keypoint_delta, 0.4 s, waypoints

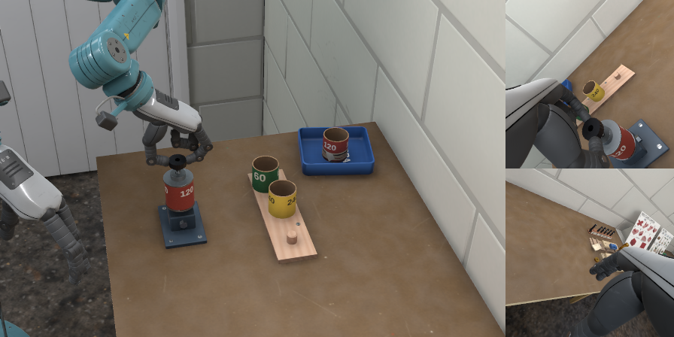R -245 655 694, 0 100 0, 85 0 -53, 96, tips 15 -12 123, 21 106 124, 4 106 125. L -115 788 1034, 0 100 0, -98 0 -19, 14, tips 16 -24 107, 18 -62 109, 7 -45 63. Base. Camera 916, 0 61 79, 100 0 0

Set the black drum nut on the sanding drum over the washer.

L500505500513499502486499497t500496497i501510495m500500500 B500500500
